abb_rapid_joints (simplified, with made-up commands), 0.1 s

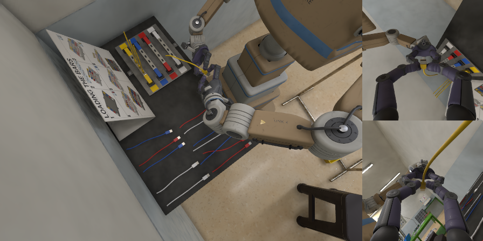R joints 17 5 -29 63 -43 50 149, 401 29 209, 33 80 51, 61 23 -76, 7, tips 0 -11 146, 0 12 146. L joints 87 28 -107 77 -29 52 21, 397 45 212, -32 -83 -47, 60 21 -78, 19, tips 0 18 130, 0 -17 131. Torso joints 532. Base. Camera 629 321 860, -11 -22 -97, -91 42 0
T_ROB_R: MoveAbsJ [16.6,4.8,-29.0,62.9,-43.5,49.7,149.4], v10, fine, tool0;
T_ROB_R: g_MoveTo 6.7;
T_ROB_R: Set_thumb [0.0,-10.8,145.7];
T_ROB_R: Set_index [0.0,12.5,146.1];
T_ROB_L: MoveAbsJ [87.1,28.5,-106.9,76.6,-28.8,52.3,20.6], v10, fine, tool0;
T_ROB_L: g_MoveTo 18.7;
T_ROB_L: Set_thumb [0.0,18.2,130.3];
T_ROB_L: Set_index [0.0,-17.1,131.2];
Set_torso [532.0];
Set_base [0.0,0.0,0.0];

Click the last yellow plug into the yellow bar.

T_ROB_R: MoveAbsJ [16.2,5.5,-28.9,63.2,-43.8,50.3,149.3], v30, fine, tool0;
T_ROB_R: g_MoveTo 0.0;
T_ROB_R: Set_thumb [0.0,15.5,130.3];
T_ROB_R: Set_index [0.0,-22.5,123.6];
T_ROB_L: MoveAbsJ [87.4,28.7,-107.0,76.4,-29.0,52.8,20.5], v20, fine, tool0;
T_ROB_L: Set_thumb [0.0,18.1,130.3];
T_ROB_L: Set_index [0.0,-17.3,131.1];
Set_base [0.0,-0.1,0.0];
